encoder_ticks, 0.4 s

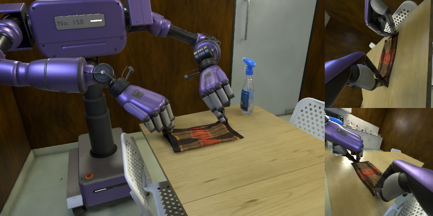R joints 82 8 -93 85 46 -40 66, 776 267 787, -3 38 -92, 83 53 19, 0, tips 27 68 216, 29 94 218, 12 79 110, -18 75 98, -39 73 89. L joints 21 65 -24 119 36 -47 1, 778 536 788, 44 29 -85, -77 61 -19, 0, tips 24 -71 218, 29 -94 221, 11 -78 110, -17 -75 98, -39 -73 89. Torso joints 367. Camera 1632 -2 1272, -88 26 -40, 31 95 -6
2986,2138,990,3012,2570,1597,2801,0,27,68,216,29,94,218,12,79,110,-18,75,98,-39,73,89,2292,2792,1779,3398,2459,1511,2055,0,24,-71,218,29,-94,221,11,-78,110,-17,-75,98,-39,-73,89,367

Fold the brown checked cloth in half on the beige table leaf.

2991,2128,982,3004,2603,1583,2790,0,27,75,213,30,86,215,12,78,110,-18,75,97,-38,73,89,2299,2793,1766,3403,2458,1483,2048,0,27,-88,213,31,-76,215,11,-78,110,-18,-75,98,-38,-73,89,367
